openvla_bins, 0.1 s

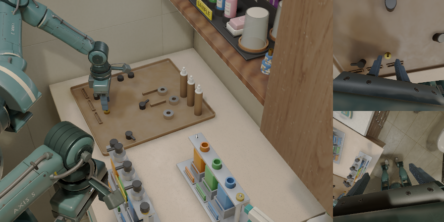R -148 207 829, 2 74 68, -39 63 -67, 110. L -212 -29 1535, 2 74 67, 0 67 -74, 36. Base. Camera 1063, -2 -74 -67

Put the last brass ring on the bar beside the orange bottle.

128 128 128 128 128 128 255 128 128 128 128 128 128 83 128 128 128
